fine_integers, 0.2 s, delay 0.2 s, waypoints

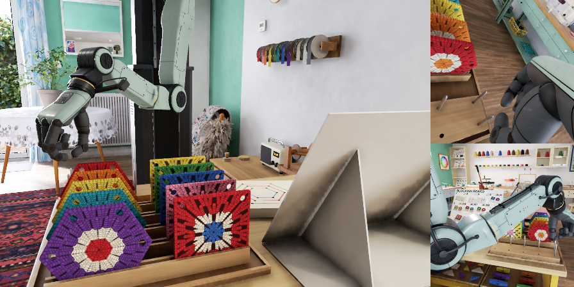R 387 -409 113, 0 0 -100, 61 -79 0, 4, tips 22 40 129, 24 73 131, 8 52 89, -13 48 79. Camera 1164 -453 304, -85 48 -20, 49 87 2
38717,-40879,11325,-29747,-10062,-44,374,2194,3974,12861,2377,7303,13110,774,5212,8944,-1339,4845,7933

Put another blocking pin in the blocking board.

38708,-40907,10918,-29720,-10166,-33,313,2200,3978,12862,2362,7243,13094,770,5228,8932,-1337,4847,7925
